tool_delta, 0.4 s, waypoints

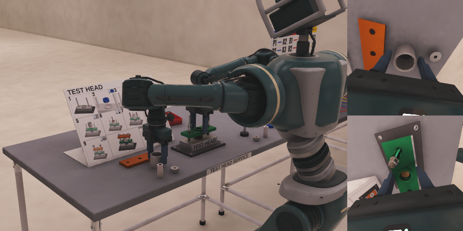R 105 550 1584, 0 100 -1, 67 0 -74, 54. L -57 592 1387, 0 100 0, 67 0 -74, 65. Base. Camera 628, 0 30 95, 100 0 0

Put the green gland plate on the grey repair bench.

R500501477500500500490 L500500478500500499500 B500500500
